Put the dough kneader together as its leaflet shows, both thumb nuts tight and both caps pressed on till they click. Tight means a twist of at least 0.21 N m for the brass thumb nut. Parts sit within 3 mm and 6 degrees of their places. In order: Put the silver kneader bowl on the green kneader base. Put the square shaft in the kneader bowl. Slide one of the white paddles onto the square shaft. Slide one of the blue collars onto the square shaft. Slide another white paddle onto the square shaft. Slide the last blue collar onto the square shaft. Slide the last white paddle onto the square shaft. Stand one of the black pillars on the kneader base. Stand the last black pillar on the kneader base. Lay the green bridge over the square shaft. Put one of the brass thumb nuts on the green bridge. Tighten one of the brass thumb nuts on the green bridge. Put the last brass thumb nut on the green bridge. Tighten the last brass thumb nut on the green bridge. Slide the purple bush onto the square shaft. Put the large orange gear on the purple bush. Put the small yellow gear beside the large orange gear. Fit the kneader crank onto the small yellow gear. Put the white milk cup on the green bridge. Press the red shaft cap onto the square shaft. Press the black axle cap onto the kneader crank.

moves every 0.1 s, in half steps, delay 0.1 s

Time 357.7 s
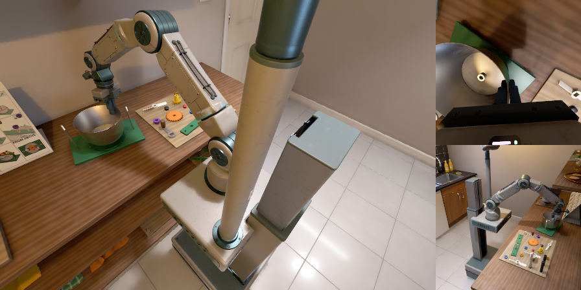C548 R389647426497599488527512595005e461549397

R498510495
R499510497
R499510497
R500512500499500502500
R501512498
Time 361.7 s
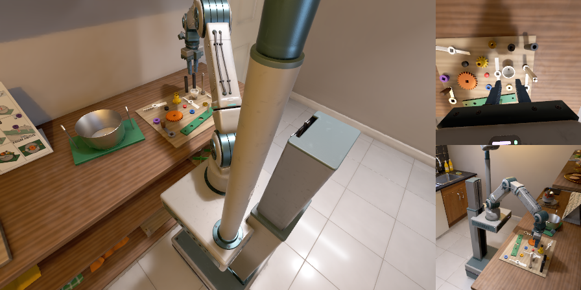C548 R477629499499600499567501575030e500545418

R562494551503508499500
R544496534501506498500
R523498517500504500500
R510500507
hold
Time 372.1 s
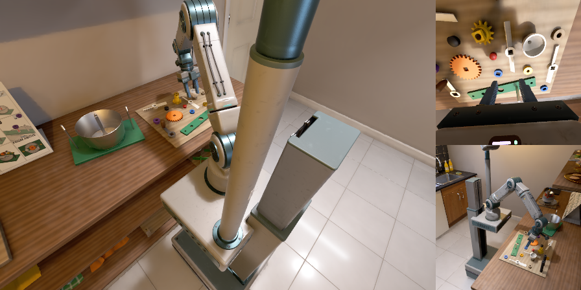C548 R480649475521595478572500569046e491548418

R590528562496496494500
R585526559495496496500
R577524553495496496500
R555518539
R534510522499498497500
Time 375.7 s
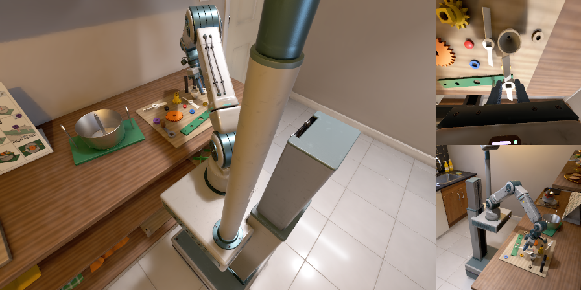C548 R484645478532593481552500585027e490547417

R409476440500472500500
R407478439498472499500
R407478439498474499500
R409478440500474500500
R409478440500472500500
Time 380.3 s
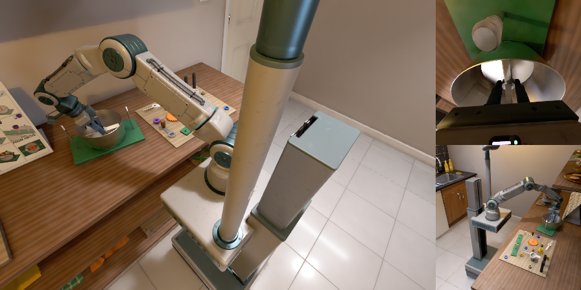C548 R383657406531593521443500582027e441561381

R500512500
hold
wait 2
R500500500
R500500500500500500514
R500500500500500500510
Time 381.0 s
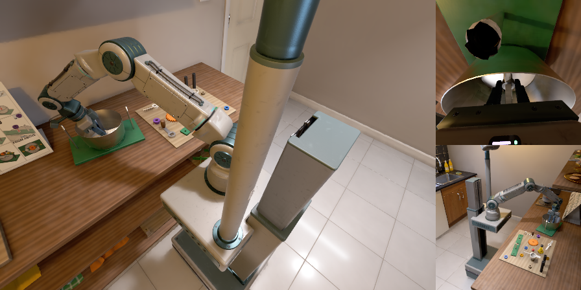C548 R383659406531593521443500582027e441562382

hold
hold
R500494500
R500482500
R500458500
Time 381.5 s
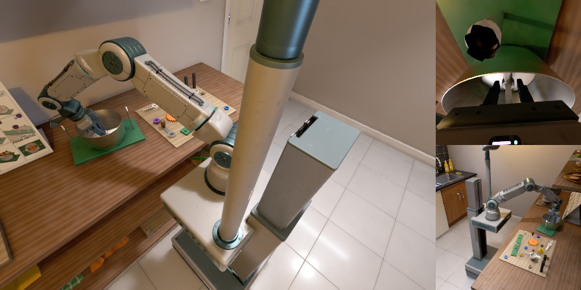C548 R383658406531593521443500582037e441561381

R502432501
R502410501
R502396501
R512398508500502500503
R535410521500508500500
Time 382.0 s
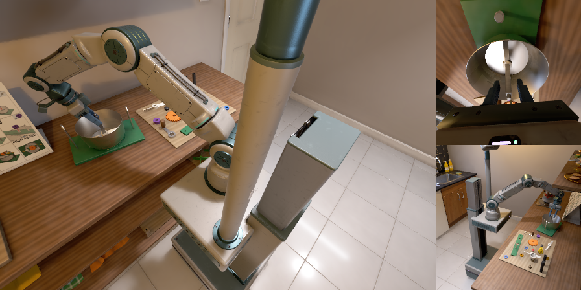C548 R384636406531593521443500582040e448552379

R563438536500514500500
R583470550500520500500e558454523
R593494556500524500505
R596506558500524500500
R597512556500522500500
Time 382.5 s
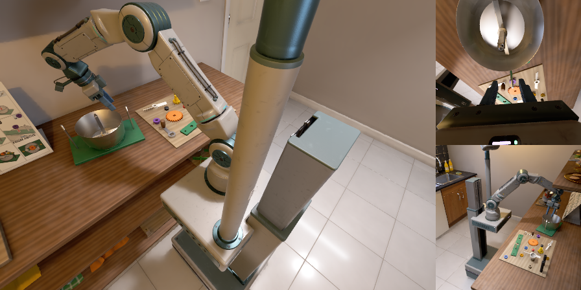C548 R404628418533593516458500591045e462540384

R596520555498522499500
R593528556498522499500
R591536556501522498500
R590538553501522498500
R590540553500522500500
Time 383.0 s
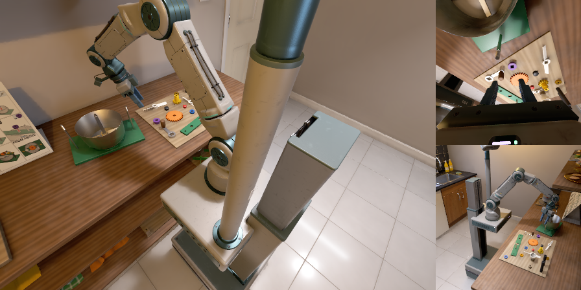C548 R428636433536593509477500597045e472536390

R589542555500522500500
R590542553500522500500
R588542552500522500500
R590542553500522500500
R590542553500520500500
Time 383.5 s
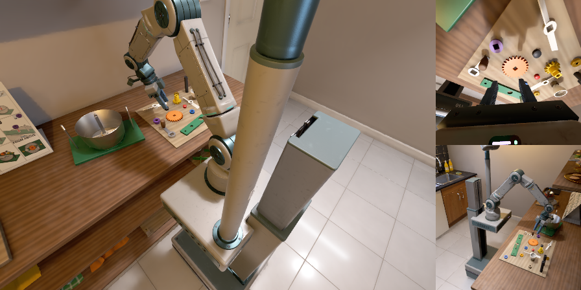C548 R450647447537593501496500600045e478537398

R589540555500520500500
R585540550500520500500
R577538547500520500500
R562528538501516498500
R544518525501510498500
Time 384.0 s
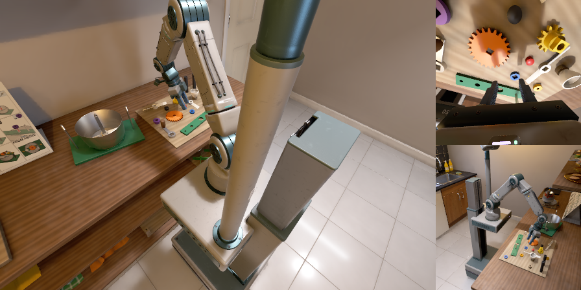C548 R471656459537593494514501599045e483542408

R525510514
R508504506500502500500
hold
R500500500
hold
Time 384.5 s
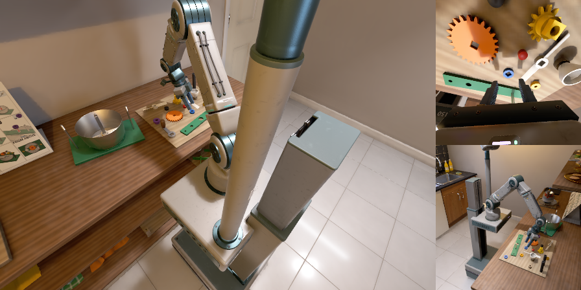C548 R474658461537593494516501599045e484543409

R500504500
R502510501502500501500
R502524501
R502538501
R502540501500502500500
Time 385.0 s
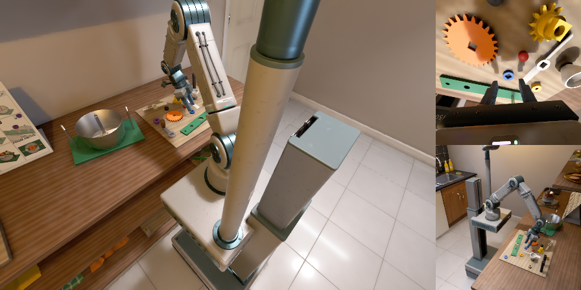C548 R474662461537593494516500599045e483545411

R502532501
R500518500
hold
hold
R500498500500500500460
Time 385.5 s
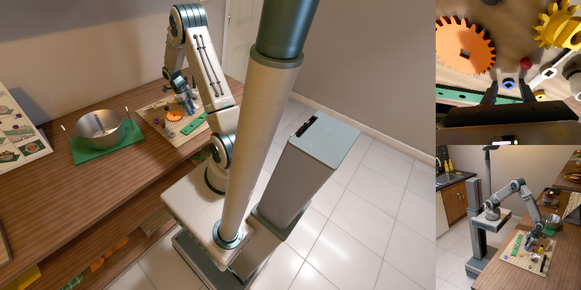C548 R474667461537593494517500599045e481547413

R500500500500500500460
R500500500500500500460
R501500498500500500490
R501498498500500500490
R500486500500500500490
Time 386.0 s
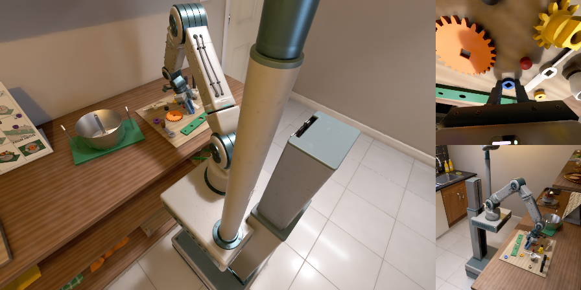C548 R474667461537593494517500599027e481547413

R495472497
R475454486500498500500
R453444474500496500500
R427442462500494500500
R414446453500494500500
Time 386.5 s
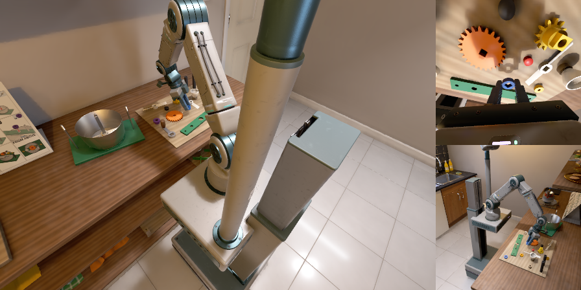C548 R466655457537593495514499599026e481541406

R407450448500494500500
R407450448500494500500
R407450448498494499500
R406450450498494499500
R406452450500494500500
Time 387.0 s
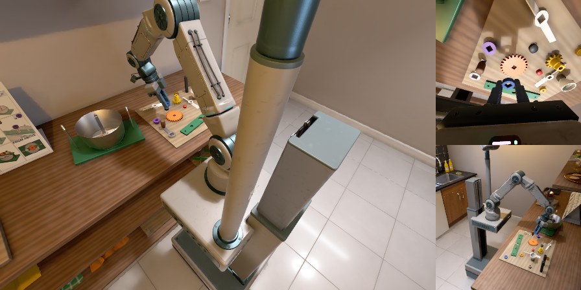C548 R442642443537593497509500600026e474538396

R406452450500494500500
R409452449500492500500
R409452449500492500500
R405456447500494500500
R403464448500494500500
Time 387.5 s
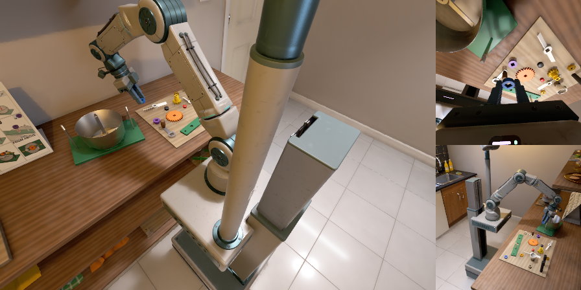C548 R418630430537593500503499600026e466540390

R401478447498494499500
R400488445499492502500
R398496444499492502500
R400500445500492500500
R405504449500494500500
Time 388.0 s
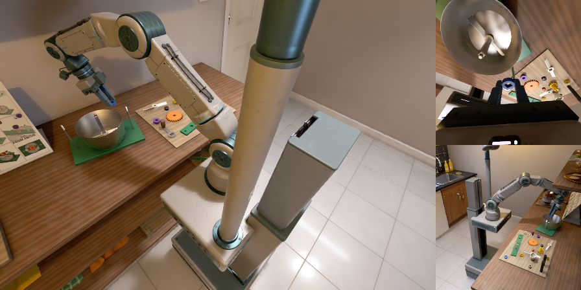C548 R392626415537593502496500600026e451551385

R415504454500494500500
R438502467
R461500480
R482500492
hold
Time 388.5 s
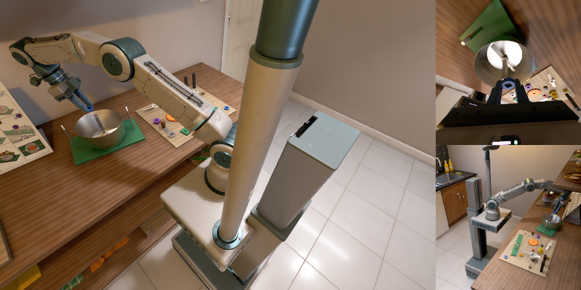C548 R378627407537593503493500600026e440563382

hold
R502500501500498500500
hold
hold
R511504496
R520508494
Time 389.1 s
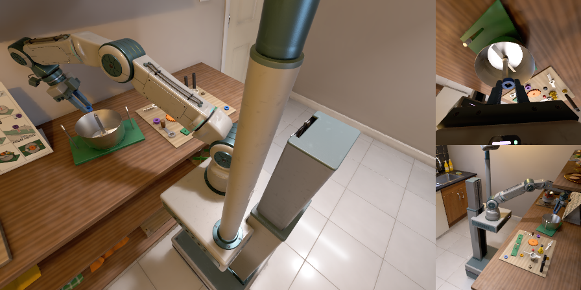C548 R378627407537593503492500600026e441562382

R526508492
R521510492
R514514493
R506518496
R502522501
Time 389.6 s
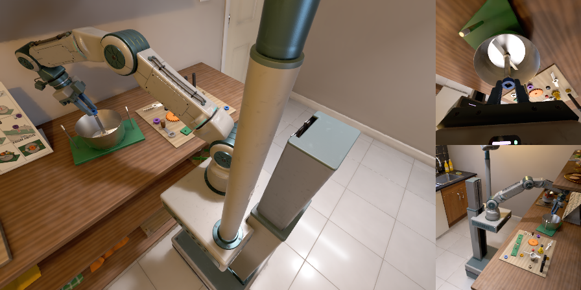C548 R383630405537593503492500600026e444557381

R499528502
R500542500
R500554500
R500562500502500501500
R500564500
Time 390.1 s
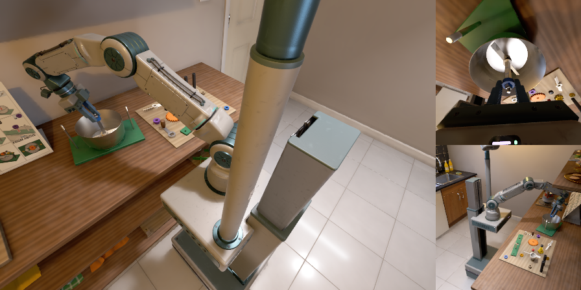C548 R383641406537593503492500600026e442560382

R500566500
R500564500
R500550500
R501532498
R500514500
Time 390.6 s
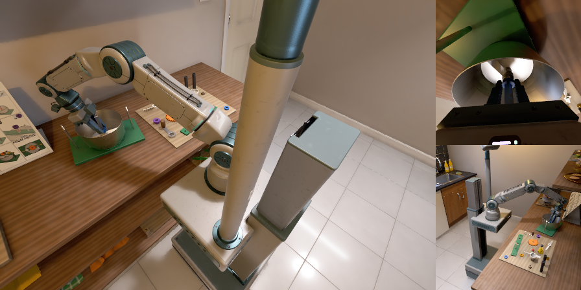C548 R383656406537593504492499600026e439566383

R500504500
hold
hold
R500502500500500500515
R500502500500500500511
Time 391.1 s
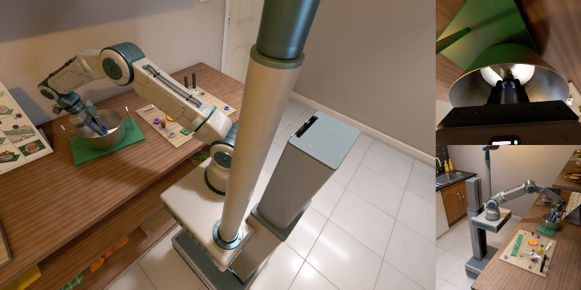C548 R383656405537593504492499600030e439566383

hold
hold
R500492500
R500480500
R500456500
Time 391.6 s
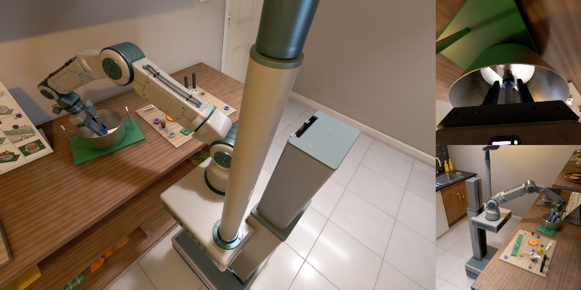C548 R383655405537593504492499600037e439565383

R500428500
R501404503
R502390501
R511398518500496500503
R532422546500488500500
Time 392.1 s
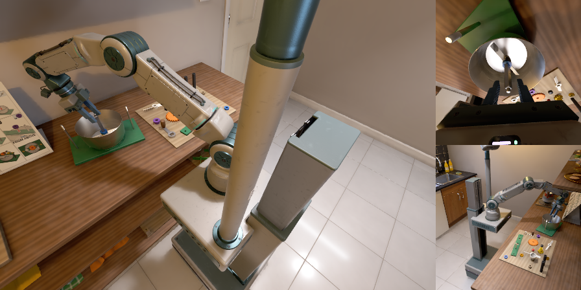C548 R383632406537593504491499600039e444556381

R550454576498482499505
R560482594498478499500e544472538
R562504599501476498500e542480542
R564518598501476498500
R563532593500478500500
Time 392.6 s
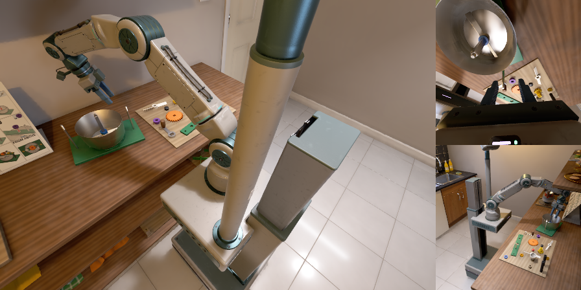C548 R398628429536593510473500596044e455550390

R559544591500478500500
R556554588500478500503
R555560585501478498500
R555562585500480500500
R553562584502480501500
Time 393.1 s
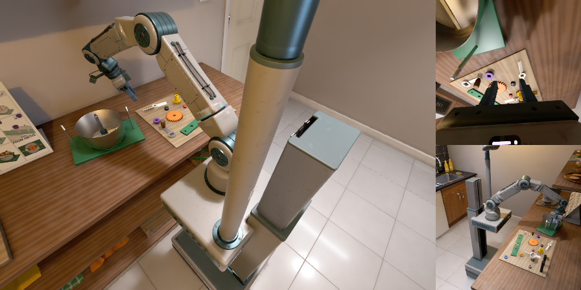C548 R412641452533593516455500589047e461551400

R551560579502480501500
R546558572500482500500
R536550556500486500500
R522540534
R509524513502496501500
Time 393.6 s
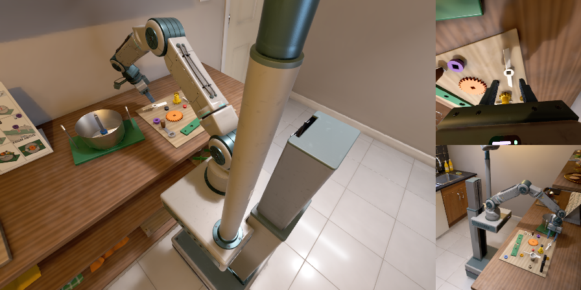C548 R422655468531593521443500582047e464556409

R502512501
R500502500
hold
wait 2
R500508500
R503520499
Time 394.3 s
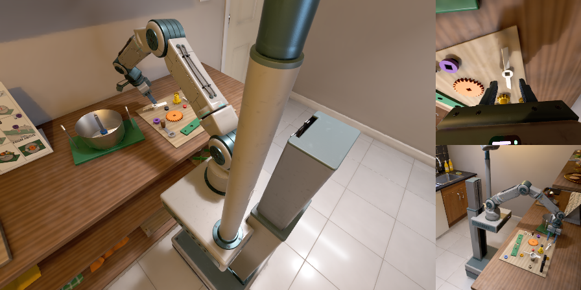C548 R422657469530593522443500582047e464557409

R503536499498502499500
R503544499
R502540501
R500528500
hold
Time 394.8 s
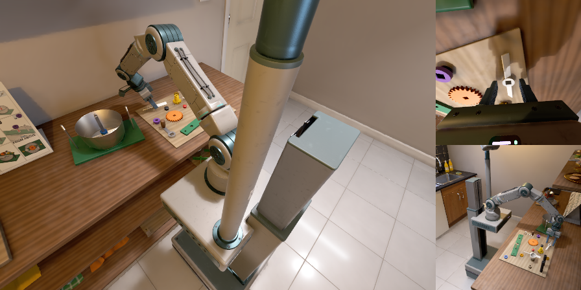C548 R423666469531593521443500582047e462562411

R500504500
hold
R502500501500500500460
R500500500500500500460
R500500500500500500460
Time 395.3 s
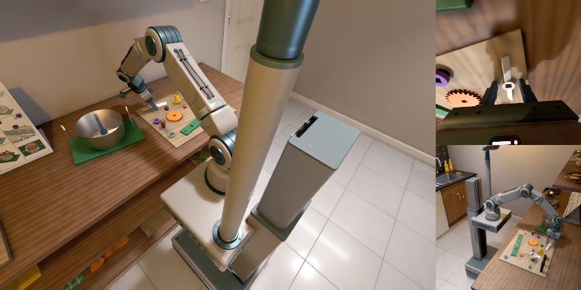C548 R423667469531593521443500582030e462562412

R500500500500500500490
R500492500500500500490
R498480499500500500490
R493464490500508500500
R487452476500518500500
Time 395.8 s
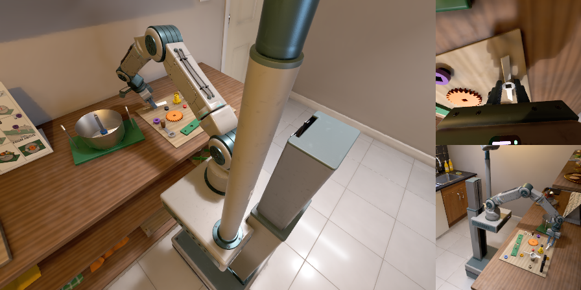C548 R423664468531593521444500583027e462560411

R477446465500528500500
R469448457500534500500
R467454452498538499500
R467456452500540500500
R467456452500540500500
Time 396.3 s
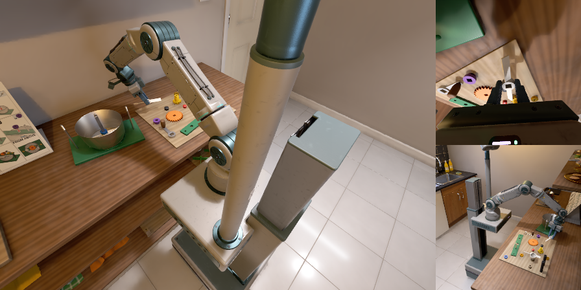C548 R416651458535593511469500595027e459558405

R467456452500538500500
R468456450498538499500
R467456452498540499500
R467456452500540500500
R467456452500538500500
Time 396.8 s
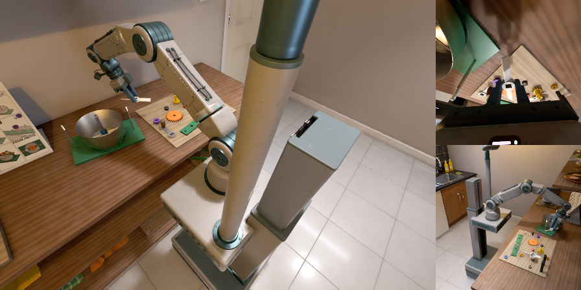C548 R408640446537593499503500600027e455557400

R466458451500538500500
R466462454498538499500
R466468454498538499500
R467472452500538500500
R466478451500538500500
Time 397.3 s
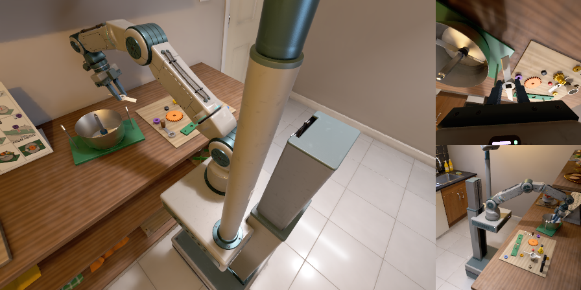C548 R399630433535593486537500593027e452558396

R463484452499538502500
R465492453499540502500
R465494453500540500500
R465496453500538500500
R464500454500538500500
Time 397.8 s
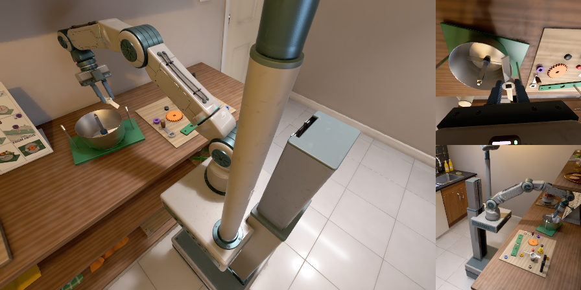C548 R390627421528593475566500575027e449558393

R468500459499534502500
R474500466499528502500
R481498478500518500500
R492500489500510500500
R499500497
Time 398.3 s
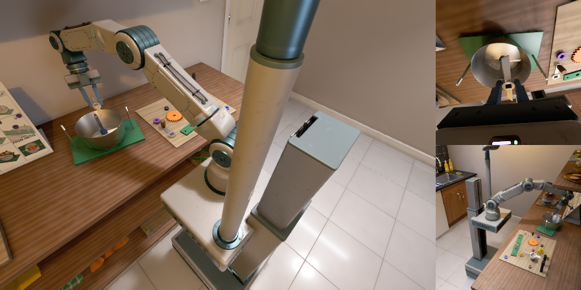C548 R383627412521593469582500557027e448558391

hold
hold
R499504488
R498508475498498499500
R497508468
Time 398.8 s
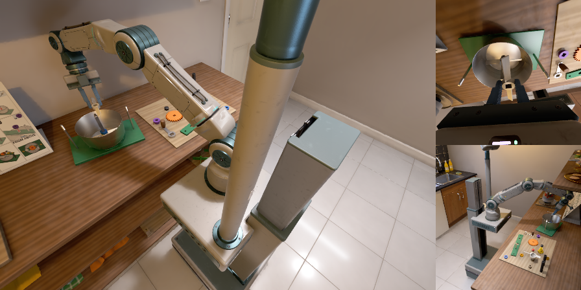C548 R383628411521593469583500556027e448557390

R497510472
R500514482
R501518494499500502500
R500522500
R502524501
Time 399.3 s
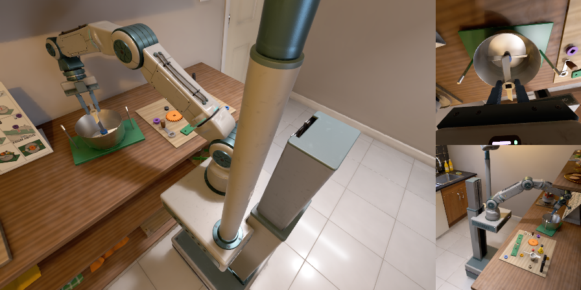C548 R383631406521593468582501557027e448556388

R500536500
R500546500
R500556500
R500560500
R500562500
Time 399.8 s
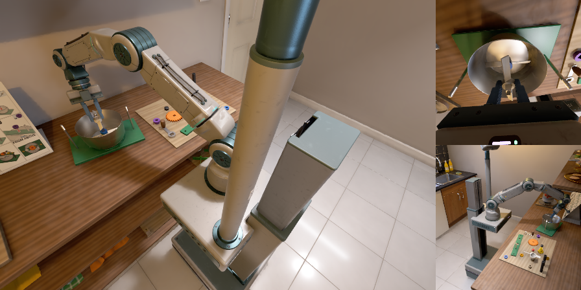C548 R383642406521593468582501557027e446560390

R499558502
R500544500
R500528500
R500512500
hold
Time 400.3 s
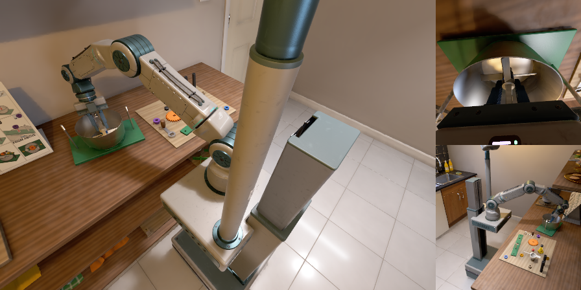C548 R383654406521593468582501557027e444564391

hold
R500502500500500500515
R500502500500500500510
hold
hold
